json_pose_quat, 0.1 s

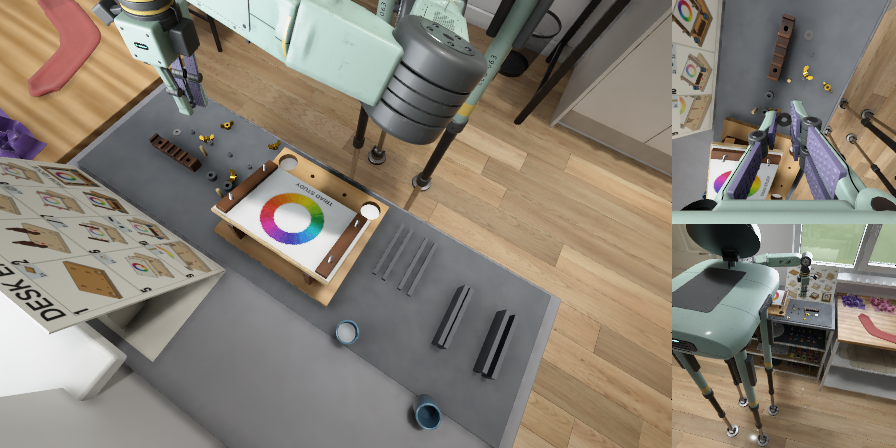R 612 -245 962, 9 0 -100, -94 -32 -9, 15. Base. Camera 804 170 1375, -34 -18 -92, -57 82 5
{"arm": {"position": [0.612, -0.245, 0.962], "rotation": [0.027, -0.811, 0.583, -0.037], "gripper": 0.015}, "base": [0.000, 0.000, 0.000]}

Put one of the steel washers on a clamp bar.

{"arm": {"position": [0.620, -0.196, 0.963], "rotation": [0.040, -0.760, 0.648, -0.041], "gripper": 0.014}}
